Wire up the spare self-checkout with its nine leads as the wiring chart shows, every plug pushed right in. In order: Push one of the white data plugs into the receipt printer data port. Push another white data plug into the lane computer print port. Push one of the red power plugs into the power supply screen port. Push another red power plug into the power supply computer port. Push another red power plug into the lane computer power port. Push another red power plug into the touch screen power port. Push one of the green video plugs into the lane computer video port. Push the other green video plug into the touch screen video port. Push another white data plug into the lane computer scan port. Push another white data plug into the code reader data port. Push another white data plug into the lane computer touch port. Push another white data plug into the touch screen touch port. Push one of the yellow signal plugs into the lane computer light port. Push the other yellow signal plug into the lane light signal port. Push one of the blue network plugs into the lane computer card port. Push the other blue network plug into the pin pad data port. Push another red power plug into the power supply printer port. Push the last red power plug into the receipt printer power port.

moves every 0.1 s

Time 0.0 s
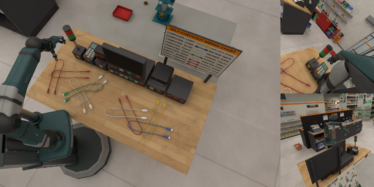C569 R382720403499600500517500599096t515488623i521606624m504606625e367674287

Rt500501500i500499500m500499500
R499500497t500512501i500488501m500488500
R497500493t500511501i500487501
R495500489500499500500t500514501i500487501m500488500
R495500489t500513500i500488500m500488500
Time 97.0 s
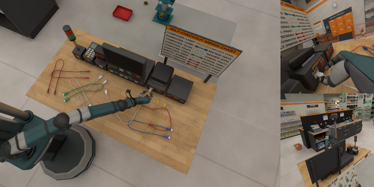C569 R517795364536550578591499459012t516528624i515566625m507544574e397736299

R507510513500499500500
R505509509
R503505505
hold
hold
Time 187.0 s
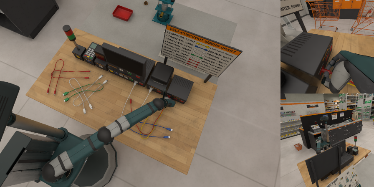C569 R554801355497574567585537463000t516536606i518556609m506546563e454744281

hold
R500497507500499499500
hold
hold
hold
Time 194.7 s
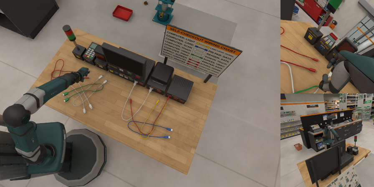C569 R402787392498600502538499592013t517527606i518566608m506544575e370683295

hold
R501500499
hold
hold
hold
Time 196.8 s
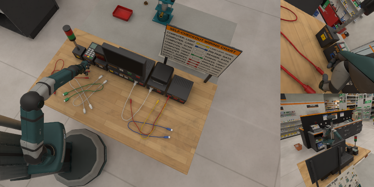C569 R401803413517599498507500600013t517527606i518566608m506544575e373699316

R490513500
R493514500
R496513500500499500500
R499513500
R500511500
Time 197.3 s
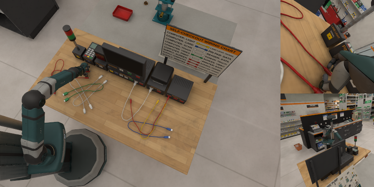C569 R399810413518598499505500600013t517527606i518566607m506544575e373701319

R500506500
R499504499
Ri499501501
Ri499502502
Rt500500501
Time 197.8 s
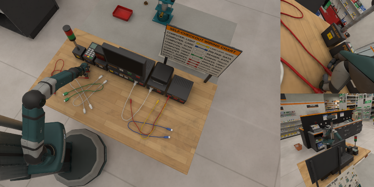C569 R399810413517598499506500600012t517527606i518565606m506544575e373702319

Rt500504501i500497502
hold
Rt500505500i500496501
Ri500496501
Ri500496501
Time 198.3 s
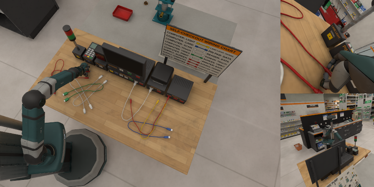C569 R398810413517598499505500600005t517532606i518562607m506544575e373702319

Rt500502500i500496501
R502504498t500497500i500496501
Ri500496501
Ri500496501
Ri500496501
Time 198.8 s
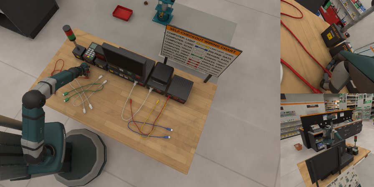C569 R399810413518598500505500600005t517530606i519556607m506544575e373702319

Ri500496501
Ri500496501
Ri500496501
Rt501506498i501496498m500500499
Rt502513494i502491494m500500497
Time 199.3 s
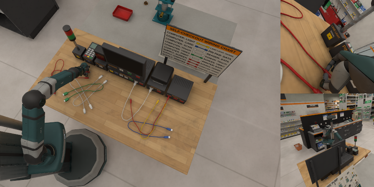C569 R399810413518598499506500600002t517531606i519553607m506544574e373702319

Rt502518491i503487490
R500504498t501515492m500500497
Rt501515493i503484491m500500497
Rm500500497
R500505499i503484490m500500497
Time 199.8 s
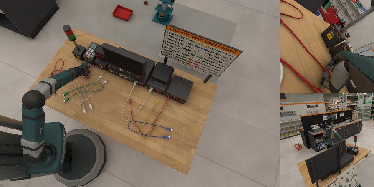C569 R399810413517598500506499600000t518534606i519554608m506544569e373702319

hold
Rt501514492m500500497
R500504499
R500496499
R500486499500499499500m500500497
R498473499502496496500t500512493
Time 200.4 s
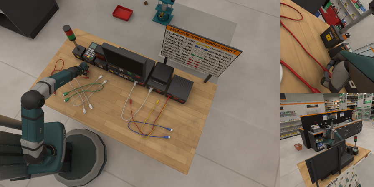C569 R398806413518598500504499600000t518534606i519554608m506544565e372700318

R495466498505492493500t500508496i502488493m500500497
R493467497507490490500t499504498i501491495m500501498
R492472496507488488500
R491474496507488487500i502491494
R490475497508488487500t500505497
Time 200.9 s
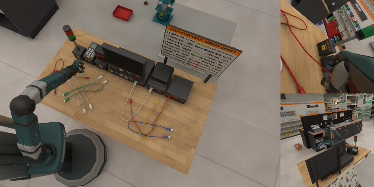C569 R395790412535592517484488598001t517534606i519555608m506545562e368691308

R490475497508488486500
R490475496508489486500
R490475496508489486500
R490475496508490485500
R490475496508490485500
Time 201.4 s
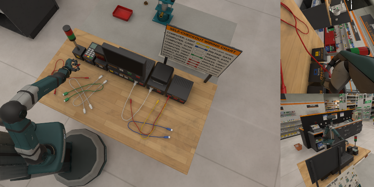C569 R391777411552577538461482590001t518534606i519555608m506545562e364685300

R489475497508490485500
R489475497509491485500
R489475496509492485500
R490473496509492484500
R490470496508493484500
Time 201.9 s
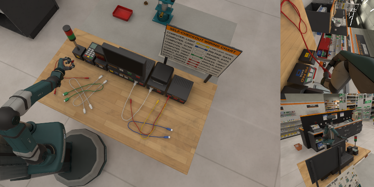C569 R386762410563553557442482580001t518534606i519555608m506545562e361680292

R490466496509493484500
R490462496509494484500
R489456496509494484500
R489451496509495484500
R490448496508496486500
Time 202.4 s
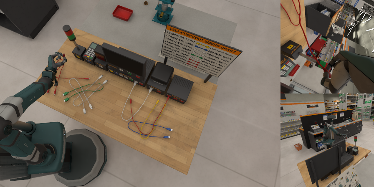C569 R380739408567524570430489571001t518534606i519555608m506545562e358676281

R492447497507497488500
R492445497506498490500t500504498i502490493
R493445497506498491500
R494445497505498493500
R495444498504499494500t500506497i500489493
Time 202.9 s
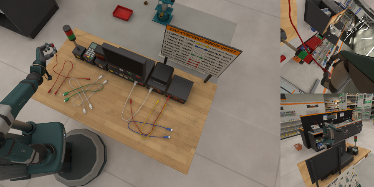C569 R377710407567506574426493567001t517534607i522554608m506545562e356674268

R495444499503499495500t500505498i499491494
R495444498503499496500t501505497i500490493
R495444498503499496500t501507496i502488492
R495444498503499496500t501509495i502487490
R495444498503499495500t501511494i504485489
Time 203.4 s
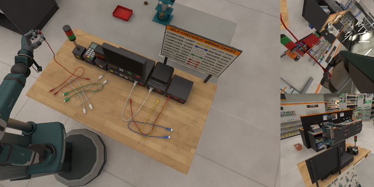C569 R374681406566497575425496566001t518534606i519554608m506545562e355673260

R495445499503499495500t501513493i504484488
R495444498503499495500t501514492i504483487
R495444498504499496500
R495446498504499496500
R495451499503499496500
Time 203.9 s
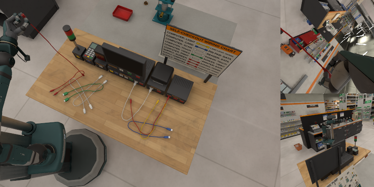C569 R372652405564488576424498565001t518534606i519554608m506545562e355673260

R496462499502499497500
R497474499502500498500
R499487499
Rt500510495i503485489
Rt500505498i503489493
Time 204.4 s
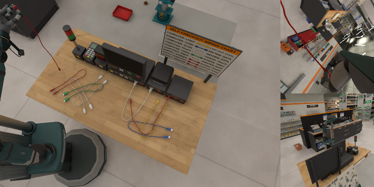C569 R371643405564485575424499564001t518534606i519554608m506545562e355673262

Rt499504498i502490493
hold
hold
R499499500
hold
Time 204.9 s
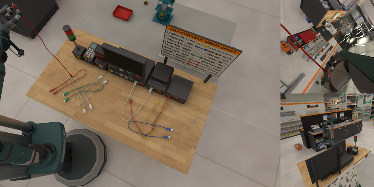C569 R371643405564484576423499564001t517534607i521554608m506545562e355673262

R499500500
hold
hold
hold
hold
